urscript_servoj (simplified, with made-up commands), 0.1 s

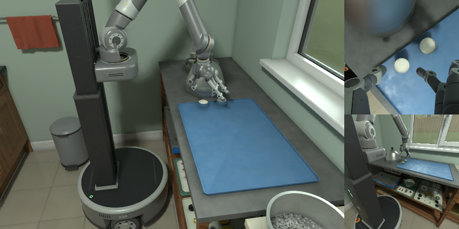R joints -17 35 -38 125 46 42 -37, 502 -83 881, 11 14 -98, 78 -63 -1, 73, tips 0 -49 176, 30 119 162, 0 47 178, -30 122 160. Torso joints 782. Base. Camera 178 -1257 1508, 11 84 -54, 99 -14 -2
servoj([-0.2895, 0.6046, -0.6574, 2.1823, 0.7979, 0.7409, -0.6410])
rq_move(133)
set_thumb([0.000, -0.049, 0.176])
set_index([0.030, 0.119, 0.162])
set_middle([0.000, 0.047, 0.178])
set_ring([-0.030, 0.122, 0.160])
set_torso([0.782])
set_base([0.000, 0.000, 0.0000])

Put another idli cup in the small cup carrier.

servoj([-0.2723, 0.6235, -0.6373, 2.1802, 0.8276, 0.7151, -0.6693])
rq_move(132)
set_thumb([0.000, -0.050, 0.176])
set_index([0.030, 0.124, 0.156])
set_ring([-0.030, 0.125, 0.157])
set_base([0.000, 0.000, -0.0004])
